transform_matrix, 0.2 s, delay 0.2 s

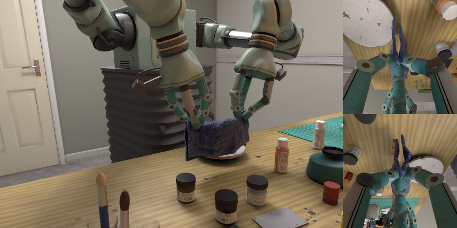R 448 -225 135, 6 29 -95, -74 66 15, 3, tips 0 -8 146, 9 7 147, -8 5 148. L 477 -96 133, -8 -30 -95, 95 27 -16, 2, tips 0 8 146, 7 -7 146, -7 -6 148. Camera 806 -587 276, -75 62 -24, 64 76 -3
right matrix: -0.670 -0.739 0.065 0.448 -0.695 0.656 0.294 -0.225 -0.260 0.152 -0.953 0.135; gripper: 0.003; thumb: 0.000 -0.008 0.146; index: 0.009 0.007 0.147; middle: -0.008 0.005 0.148
left matrix: -0.309 0.948 -0.076 0.477 0.913 0.273 -0.301 -0.096 -0.265 -0.163 -0.950 0.133; gripper: 0.002; thumb: 0.000 0.008 0.146; index: 0.007 -0.007 0.146; middle: -0.007 -0.006 0.148

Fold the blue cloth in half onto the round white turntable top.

right matrix: -0.671 -0.738 0.067 0.480 -0.693 0.657 0.298 -0.171 -0.264 0.153 -0.952 0.128; gripper: 0.046; thumb: 0.000 0.023 0.123; index: -0.028 -0.016 0.110; middle: 0.032 -0.019 0.108
left matrix: -0.310 0.948 -0.077 0.510 0.914 0.275 -0.298 -0.042 -0.261 -0.163 -0.952 0.128; gripper: 0.045; thumb: 0.000 -0.022 0.124; index: -0.027 0.016 0.111; middle: 0.032 0.019 0.107
